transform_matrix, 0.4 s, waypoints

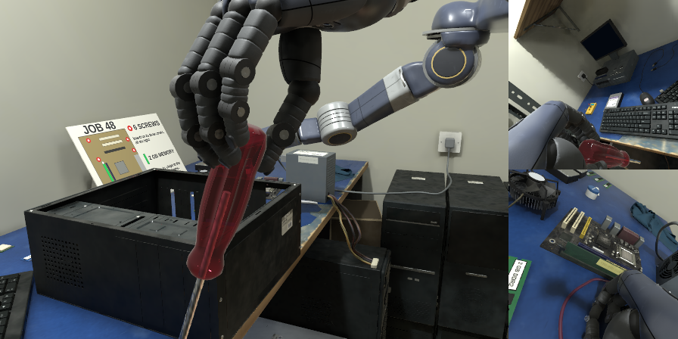R 612 -473 -3, 13 -4 -99, -28 -96 0, 0, tips 18 38 106, 20 51 108, 7 43 66, -10 41 59, -21 41 53. L 424 461 361, 23 15 -96, -85 -45 -28, 23, tips 14 -29 124, 19 -67 124, 4 -67 125, -13 -62 121, -28 -65 109. Base. Camera 376 723 411, 14 -96 -24, -99 -14 -2
right matrix: 0.952 -0.279 0.129 0.612 -0.276 -0.960 -0.039 -0.473 0.135 0.002 -0.991 -0.003; gripper: 0.000; thumb: 0.018 0.038 0.106; index: 0.020 0.051 0.108; middle: 0.007 0.043 0.066; ring: -0.010 0.041 0.059; little: -0.021 0.041 0.053
left matrix: 0.475 -0.849 0.231 0.424 -0.880 -0.450 0.154 0.461 -0.027 -0.277 -0.961 0.361; gripper: 0.023; thumb: 0.014 -0.029 0.124; index: 0.019 -0.067 0.124; middle: 0.004 -0.067 0.125; ring: -0.013 -0.062 0.121; little: -0.028 -0.065 0.109
base: 0.000 0.000 0.000

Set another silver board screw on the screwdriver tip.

right matrix: 0.952 -0.279 0.130 0.612 -0.276 -0.960 -0.040 -0.474 0.136 0.002 -0.991 0.015; thumb: 0.018 0.041 0.105; index: 0.020 0.049 0.107; ring: -0.010 0.042 0.060; little: -0.021 0.040 0.053
left matrix: 0.473 -0.850 0.231 0.423 -0.881 -0.448 0.153 0.461 -0.027 -0.276 -0.961 0.362; gripper: 0.008; thumb: 0.019 -0.067 0.106; index: 0.020 -0.044 0.116; middle: 0.005 -0.051 0.118; ring: -0.013 -0.063 0.121; little: -0.028 -0.066 0.109
